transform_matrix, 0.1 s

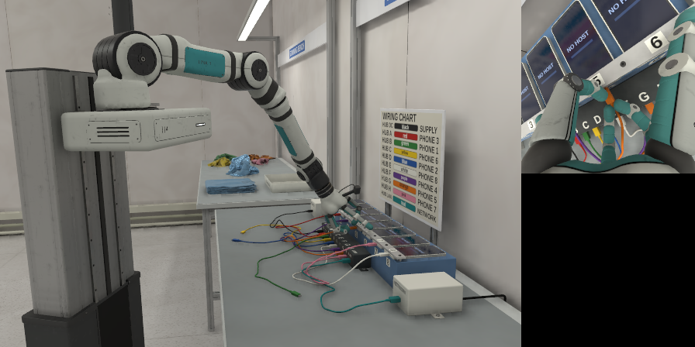R 492 604 940, 52 22 -82, -76 -33 -57, 16, tips 0 -15 132, 112 -36 130, 9 14 132, -8 14 132, -110 -35 132. Base. Camera 601 -871 1366, -27 95 -16, 96 27 -3
matrix: 0.394 -0.757 0.522 0.492 -0.919 -0.326 0.221 0.604 0.003 -0.567 -0.824 0.940; gripper: 0.016; thumb: 0.000 -0.015 0.132; index: 0.112 -0.036 0.130; middle: 0.009 0.014 0.132; ring: -0.008 0.014 0.132; little: -0.110 -0.035 0.132
base: 0.000 0.000 0.000

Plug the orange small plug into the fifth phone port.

matrix: 0.394 -0.752 0.529 0.500 -0.919 -0.321 0.228 0.608 -0.002 -0.576 -0.817 0.942; gripper: 0.001; thumb: 0.000 -0.016 0.132; index: 0.113 -0.037 0.129; middle: 0.002 0.001 0.125; ring: -0.004 0.008 0.129; little: -0.113 -0.037 0.128
